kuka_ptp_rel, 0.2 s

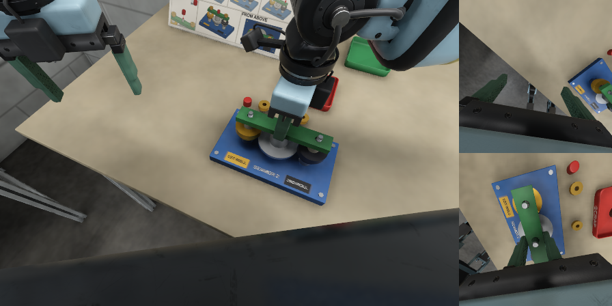R joints 130 38 -90 120 -81 92 24, 423 -137 103, 0 -1 -100, 85 -53 0, 32. L joints 139 39 -88 108 -73 98 -110, 469 165 185, 0 0 -100, 0 -100 0, 110. Torso joints 345. Camera 201 -8 409, 50 -6 -86, -13 -99 0

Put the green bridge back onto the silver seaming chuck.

R: PTP_REL {A1 -0.14, A2 0.01, A3 -0.04, A4 0.01, A5 -0.15, A6 -0.06, A7 -0.05}
R: GRIP(45.9)
